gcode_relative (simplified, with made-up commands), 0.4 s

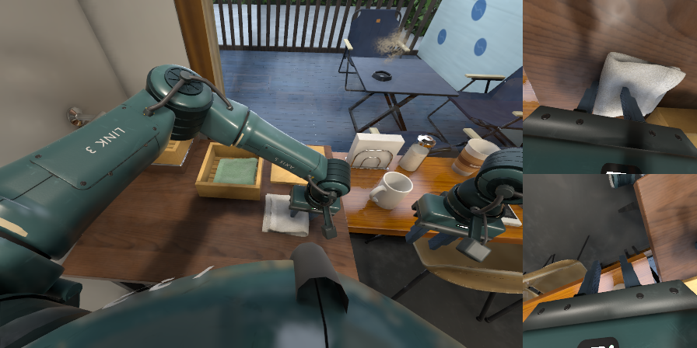R 359 -280 108, 0 1 -100, 10 100 1, 34. L 427 -35 20, 16 16 -97, -10 98 14, 40. Base. Head 11 49. Camera 105 16 535, 65 13 -75, 20 -98 0

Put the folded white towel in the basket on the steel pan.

T2 G91 G1 X-2.5 Y13.2 Z1.8 A0.1 B0.4 C0.0 S16.5
